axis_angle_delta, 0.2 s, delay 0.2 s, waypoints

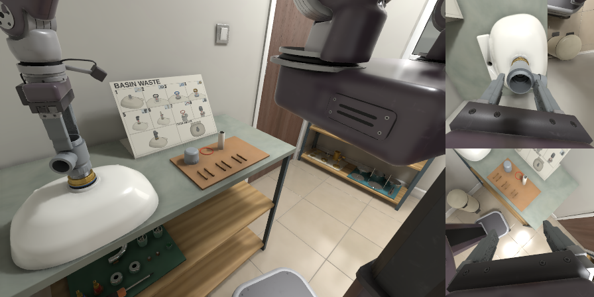R 318 -138 419, 26 35 -90, 94 -31 15, 94. L 315 591 235, 0 1 -100, -100 3 0, 62. Camera -181 443 458, 78 -37 -50, -39 -92 6

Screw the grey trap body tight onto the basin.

right position: 0.0 0.0 0.0; rotation: 0.18 -0.20 -0.96 0.2
left position: 0.0 0.0 0.0; rotation: -0.10 -0.07 -0.99 2.1; gripper: 4.1
